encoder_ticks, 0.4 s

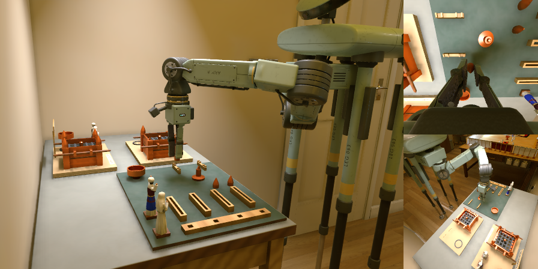R joints -55 111 82 109 68 91 -53, 677 -19 91, 0 1 -100, 3 100 1, 14. Torso joints 591. Base. Camera 1008 834 383, -42 -87 -25, -90 43 3
1418,3309,2983,3288,2820,3081,1439,14,591,0,0,2048

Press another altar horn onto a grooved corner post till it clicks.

1609,3306,2970,3177,2824,3131,1347,7,591,0,0,2048
